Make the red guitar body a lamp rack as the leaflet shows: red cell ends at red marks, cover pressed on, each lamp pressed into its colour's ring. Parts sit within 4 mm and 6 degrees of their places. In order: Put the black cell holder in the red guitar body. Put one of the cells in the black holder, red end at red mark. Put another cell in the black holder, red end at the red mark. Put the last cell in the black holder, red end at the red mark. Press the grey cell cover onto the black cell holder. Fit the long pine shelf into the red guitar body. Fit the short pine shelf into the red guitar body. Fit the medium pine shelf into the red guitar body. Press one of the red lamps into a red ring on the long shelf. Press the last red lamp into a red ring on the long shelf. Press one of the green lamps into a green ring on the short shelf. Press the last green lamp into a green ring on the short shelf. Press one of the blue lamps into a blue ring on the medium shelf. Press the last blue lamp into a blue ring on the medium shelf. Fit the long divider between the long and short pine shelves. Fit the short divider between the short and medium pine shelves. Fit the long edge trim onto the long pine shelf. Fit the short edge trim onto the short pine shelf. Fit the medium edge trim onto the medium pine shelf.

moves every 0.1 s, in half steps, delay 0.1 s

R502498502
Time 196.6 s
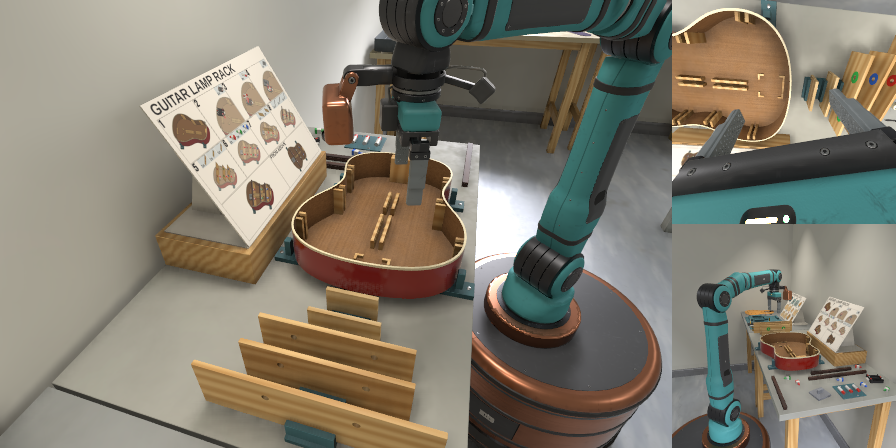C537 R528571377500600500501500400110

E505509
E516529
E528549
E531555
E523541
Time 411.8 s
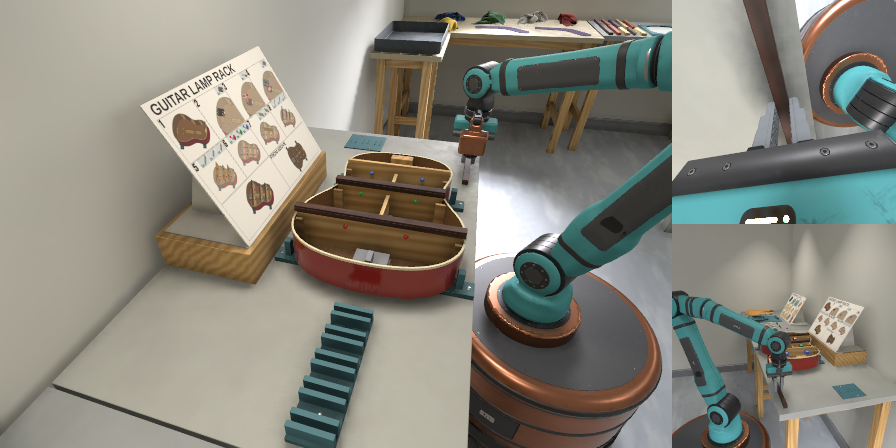C537 R597630506500600500595500468015

R477372480499520496500
R453378461495540491500
R426404438491562488500
R406430421488576488500
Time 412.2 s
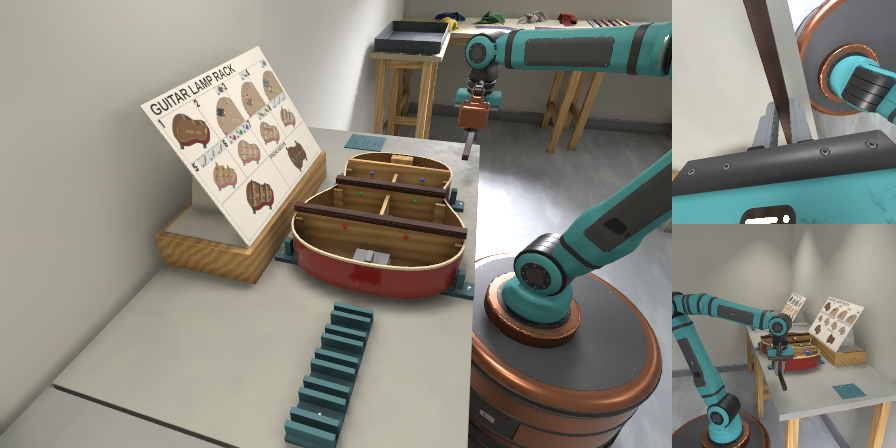C537 R594610503501600499592498460015

R389448408484588488500
R379454400482594488500
R371454394478600491500
R366454392475602493500
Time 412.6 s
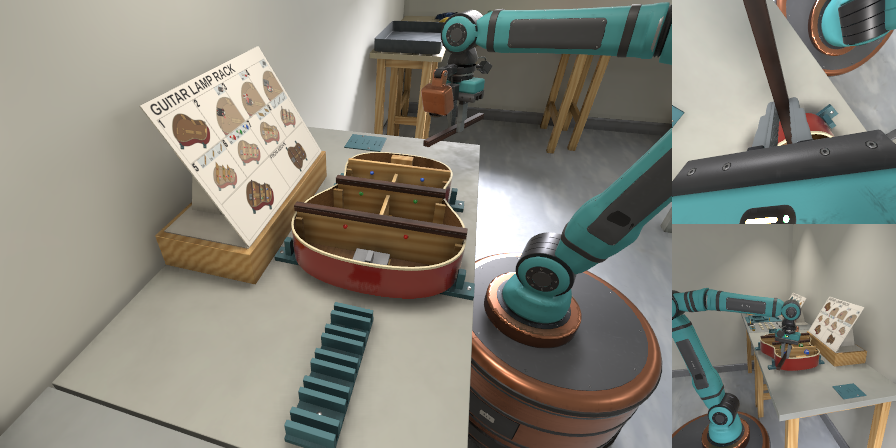C537 R577599489507599491563488423015

R366454390474602496500
R365454393474600500500
R378466402477592503500
R396486417479578506500
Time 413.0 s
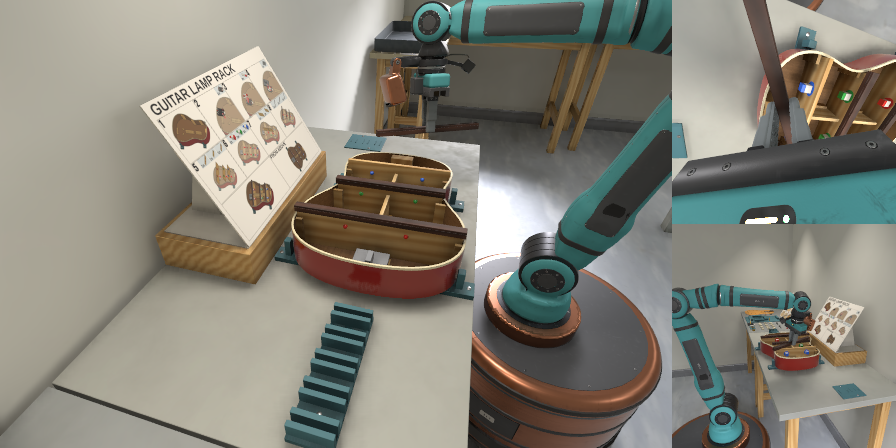C537 R554592471501597476510476403015

R426526443484556505500
R457566466490534503500
R482582486
R496578495
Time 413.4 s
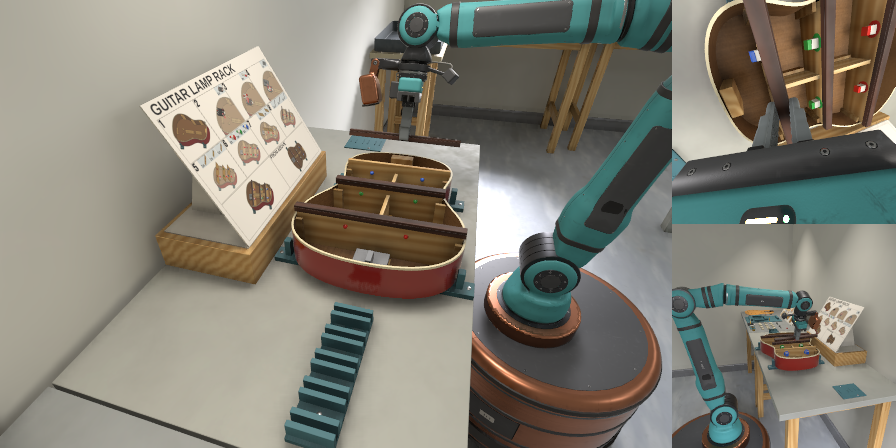C537 R539593460489594469475467409015

R501550498501502502500
R502524499
R502506499
hold
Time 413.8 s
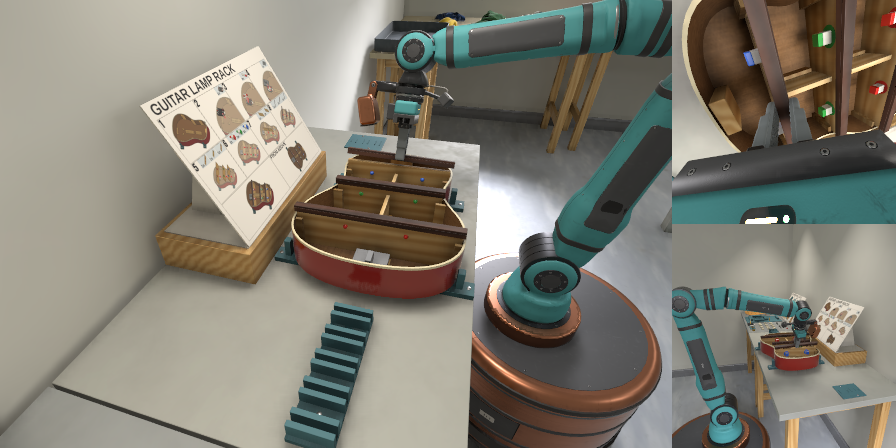C537 R539604459487594468473466410015

hold
R502500499
R502504499
R500508500
R500508500
R500506500
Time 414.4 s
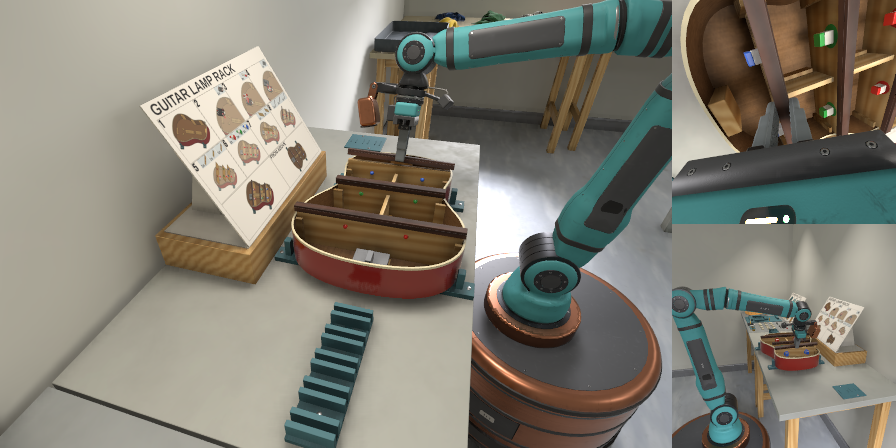C537 R539605459487594469473466410015

hold
R500500500
R496500501
R494500502
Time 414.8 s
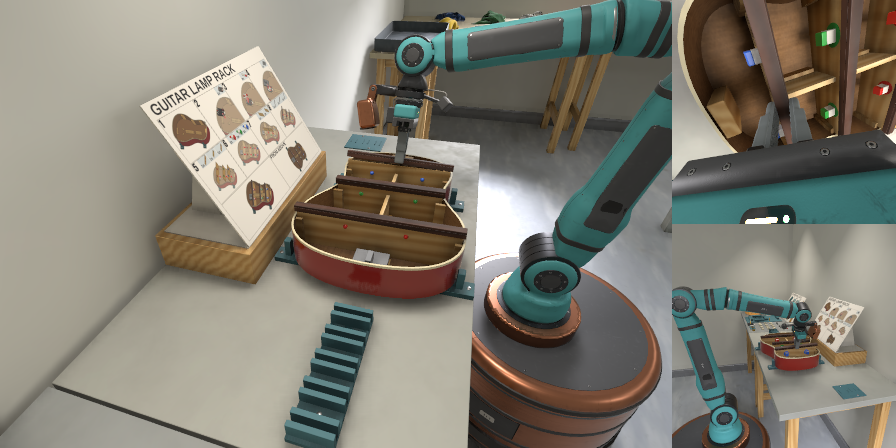C537 R538606459487594468473466410015

R496500501499500498500
R498502501499500496500
R501500496
R500500492503500497500
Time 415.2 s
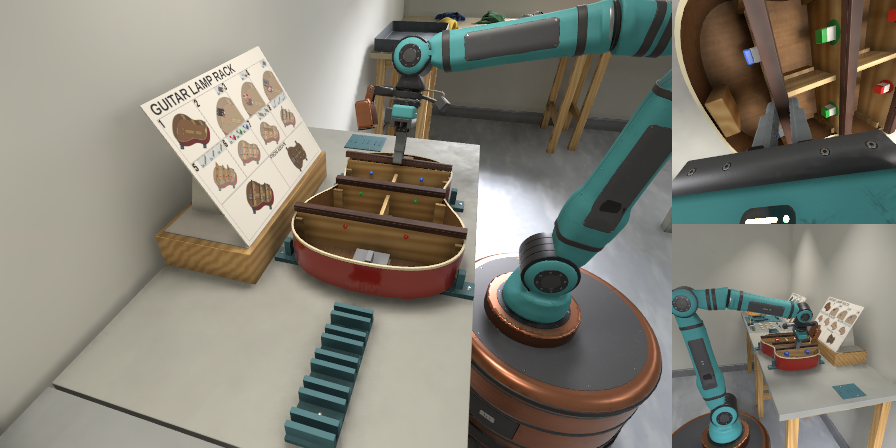C537 R537606460488594468472466410015

R501498491515500495500
R503500495529500491500
R503502497538498488500
R501502497540498487500
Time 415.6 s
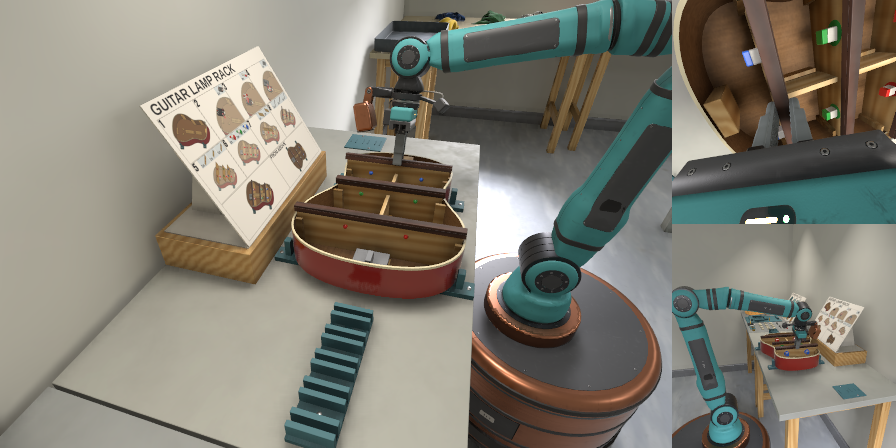C537 R537607459491596475471473408015

R502504499538500488500
R503508501531500490500
R503510501
R503510503
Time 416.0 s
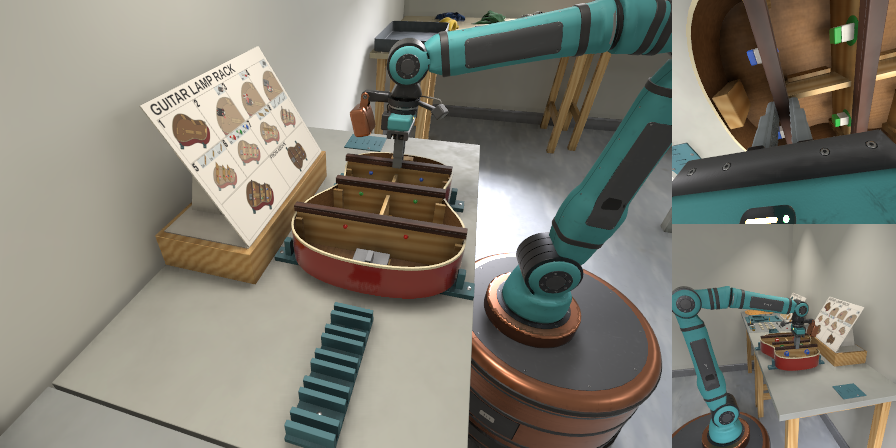C537 R537608458498600496470496405015

R503506501502500499500
hold
hold
R502498499
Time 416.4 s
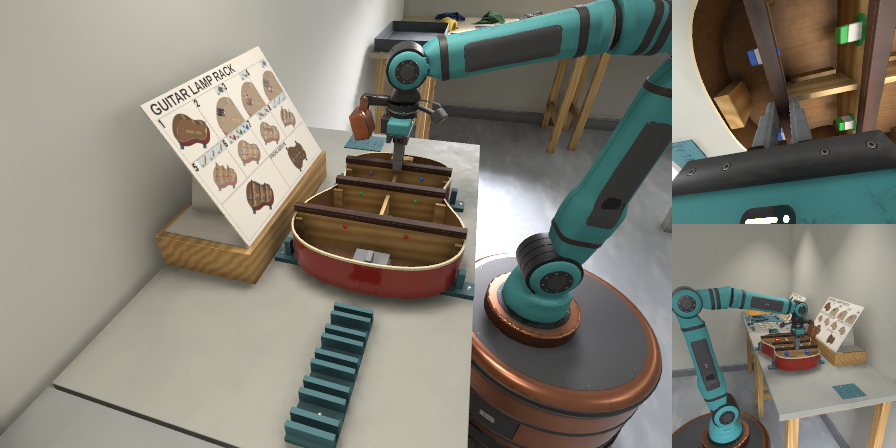C537 R538609459500600500470500405015

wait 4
R502498499500500500510
hold
hold
hold
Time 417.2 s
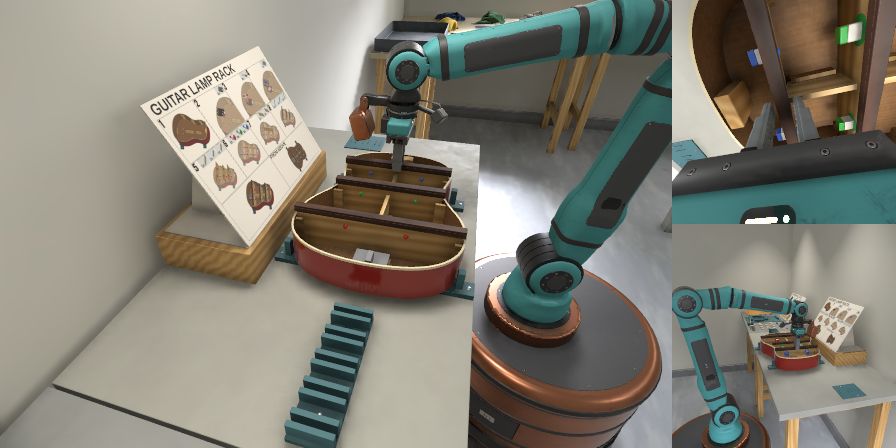C537 R538609459500600500470500405025

R502486499
R502466499
R502434487
R502404466
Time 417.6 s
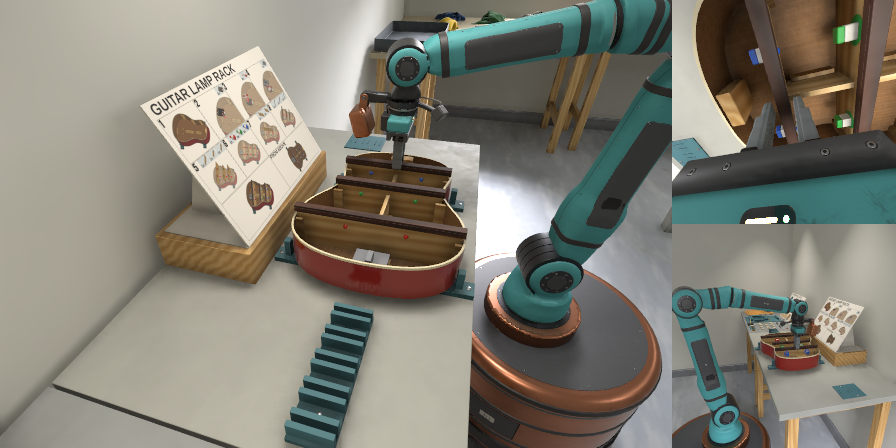C537 R538606459500600500470500405025

R501380441500500500515
R501370422
R502370411
R501374410
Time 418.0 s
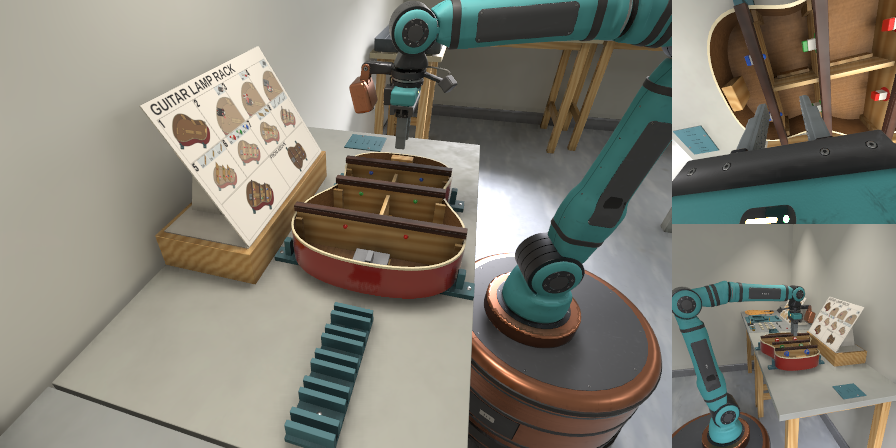C537 R537587449500600500470500405040

R502390420
R501412435
R501440458
R501468477
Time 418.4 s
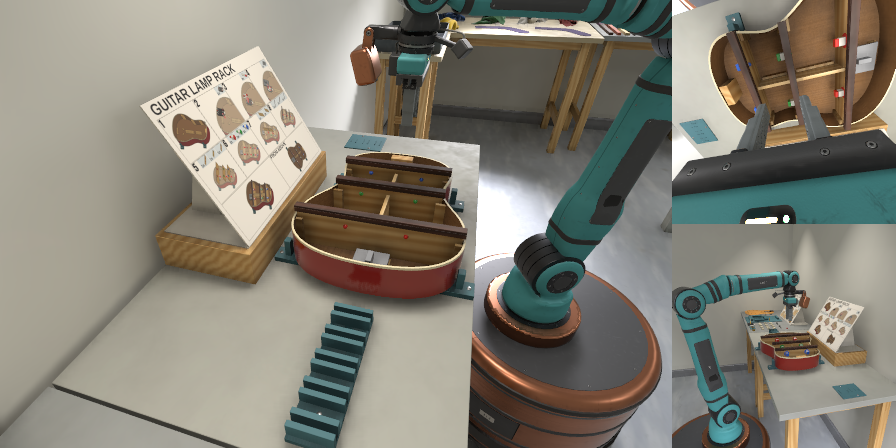C537 R537569436500600501470500405040

hold
hold
hold
hold
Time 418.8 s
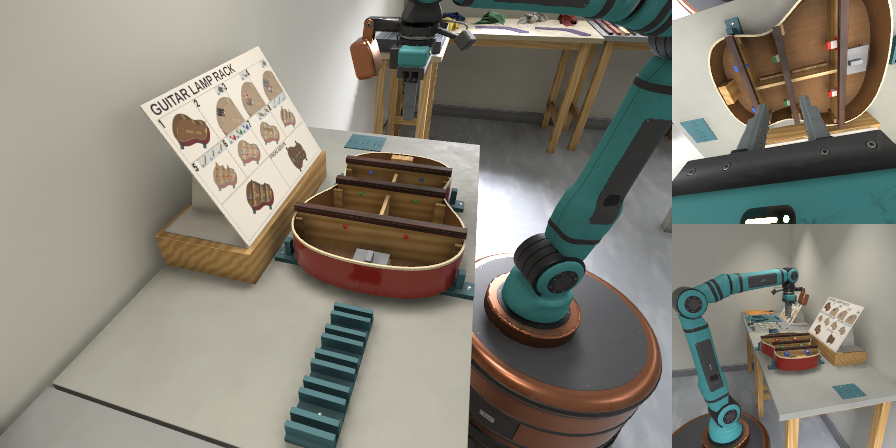C537 R537567434500600500470500405040

hold
hold
hold
hold
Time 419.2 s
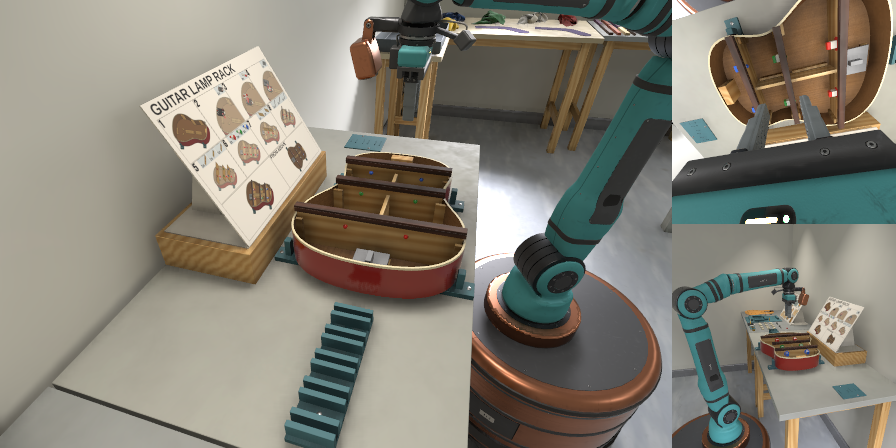C537 R537567434500600500470500405040

hold
hold
hold
hold
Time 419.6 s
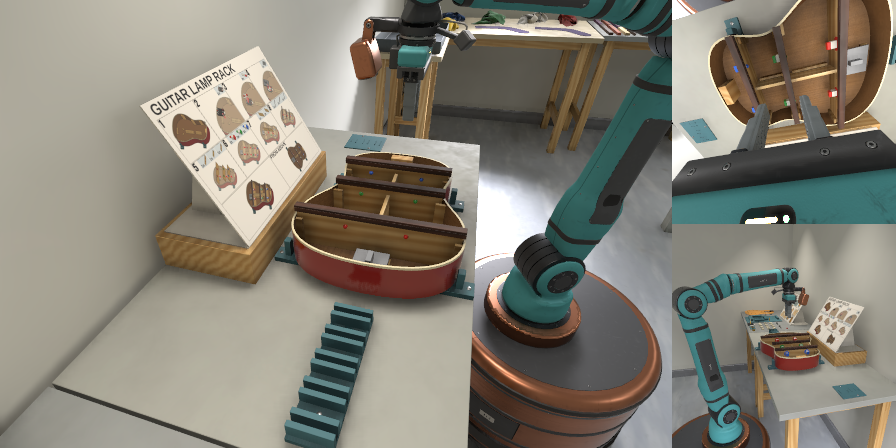C537 R537567434500600500470500405040

done
